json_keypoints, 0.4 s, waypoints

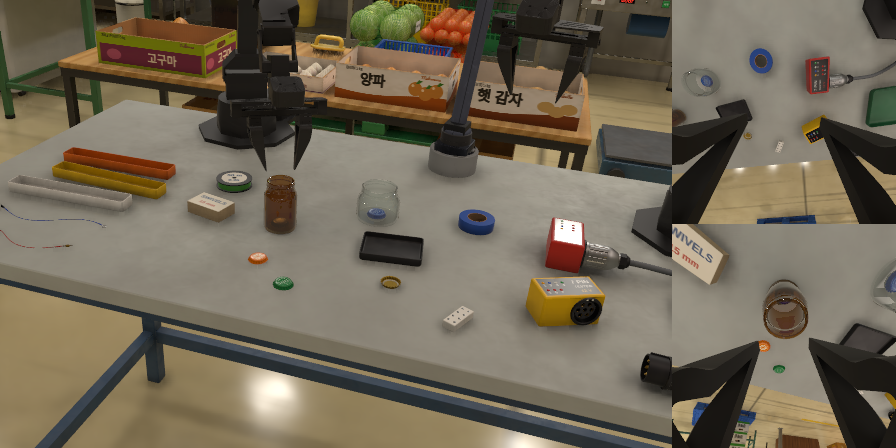R 426 -170 125, 17 15 -97, -63 78 1, 45. L 288 182 274, 3 0 -100, 2 100 0, 66. Camera 1320 342 565, -80 -37 -47, -44 90 5
{"right": {"points": [405.3, -188.5, 241.3, 446.6, -195.4, 124.3, 405.6, -145.0, 124.8]}, "left": {"points": [284.2, 181.9, 393.6, 288.6, 225.4, 273.9, 287.1, 139.4, 273.5]}}

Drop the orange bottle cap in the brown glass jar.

{"right": {"points": [481.4, -167.8, 226.2, 511.8, -184.4, 106.8, 473.1, -132.3, 107.3]}, "left": {"points": [284.4, 181.9, 393.9, 288.8, 225.4, 274.2, 287.2, 139.4, 273.8]}}
